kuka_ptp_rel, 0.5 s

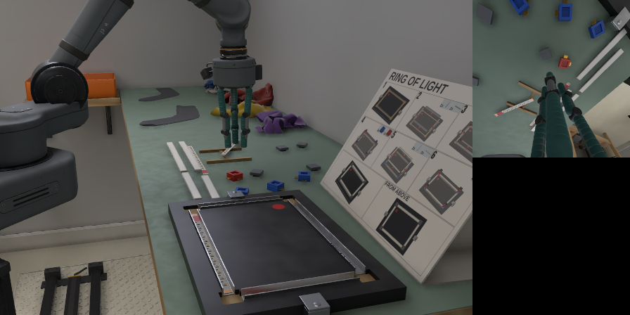R joints -11 49 28 94 -18 66 3, 524 -207 81, 2 -2 -100, -85 -53 -1, 29. Torso joints 716. Base. Camera -425 -749 381, 83 47 -30, 50 -87 0

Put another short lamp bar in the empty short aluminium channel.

PTP_REL {A1 -3.15, A2 -11.65, A3 10.80, A4 -16.14, A5 -2.62, A6 8.18, A7 1.70}
